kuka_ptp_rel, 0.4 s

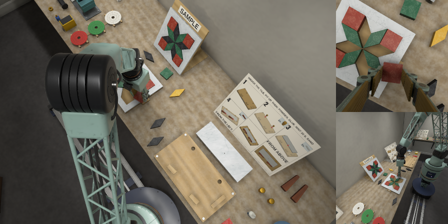R joints 40 30 118 -2 32 30, 520 -425 86, -2 -1 -100, -93 -36 2, 53. Torso joints 55. Base. Camera 23 -239 1272, 27 -19 -94, -61 -79 -1

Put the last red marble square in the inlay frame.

PTP_REL {A1 -5.24, A2 1.17, A3 0.03, A4 -0.59, A5 -1.49, A6 23.54}
GRIP(44.1)
